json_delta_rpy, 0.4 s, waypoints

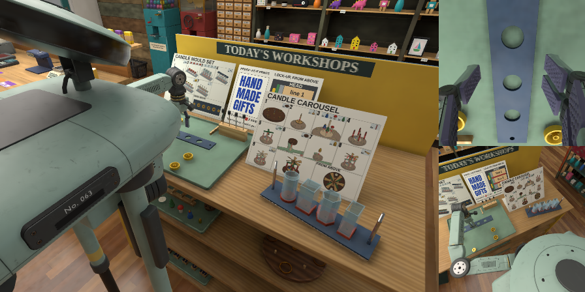R 702 220 51, 0 0 -100, -100 7 0, 74. Base. Camera -120 -442 652, 72 40 -56, 48 -88 -2

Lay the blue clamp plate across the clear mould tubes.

{"arm": {"position": {"x": -1.0, "y": -1.6, "z": -26.6}}}
